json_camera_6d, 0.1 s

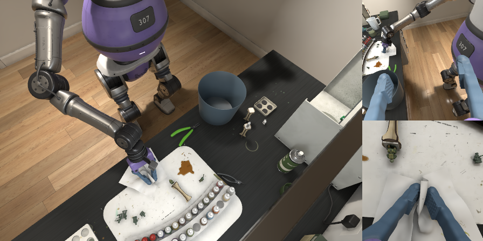R -113 219 841, 28 80 52, -83 48 -28, 7. L 140 -482 770, -76 62 17, -57 -77 28, 100. Camera 862, 1 -49 -87
{"right": {"position": [-0.113, 0.219, 0.841], "rotation": [0.479, 0.356, -0.802, -0.832, 0.477, -0.284], "gripper": 0.007}, "left": {"position": [0.140, -0.482, 0.770], "rotation": [-0.305, -0.123, -0.944, -0.567, -0.773, 0.284], "gripper": 0.100}}

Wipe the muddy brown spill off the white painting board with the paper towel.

{"right": {"position": [-0.114, 0.221, 0.846], "rotation": [0.481, 0.362, -0.799, -0.832, 0.476, -0.285], "gripper": 0.003}, "left": {"position": [0.140, -0.481, 0.770], "rotation": [-0.305, -0.122, -0.944, -0.567, -0.773, 0.283], "gripper": 0.100}}
